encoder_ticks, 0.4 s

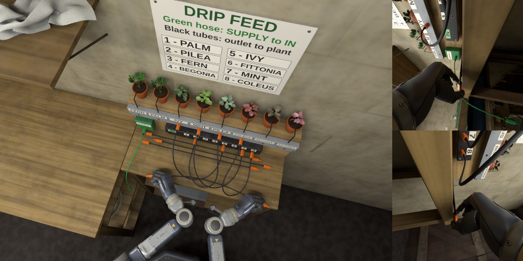R joints -7 13 -12 79 -80 -69 38, 552 -290 790, 16 -86 -49, 88 -11 47, 10, tips 15 29 124, 15 64 126, 6 44 75, -10 40 66, -21 39 59. L joints -14 22 -25 69 -75 -87 43, 551 193 789, 15 86 -49, -88 -12 -47, 10, tips 15 -29 125, 15 -64 125, 6 -44 75, -10 -41 66, -21 -39 60. Torso joints 497. Base. Camera 345 -47 1985, 36 9 -93, 25 -97 1
1963,2199,1911,2945,1140,1266,2483,10,15,29,124,15,64,126,6,44,75,-10,40,66,-21,39,59,1886,2300,1767,2837,1200,1062,2534,10,15,-29,125,15,-64,125,6,-44,75,-10,-41,66,-21,-39,60,497,0,0,2048

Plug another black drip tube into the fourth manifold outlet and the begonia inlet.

1963,2200,1911,2943,1139,1264,2483,2,15,34,124,15,58,126,6,44,75,-10,40,66,-21,39,59,1888,2297,1766,2837,1195,1063,2539,2,15,-35,125,16,-59,125,6,-44,75,-10,-40,65,-21,-39,59,497,0,0,2048
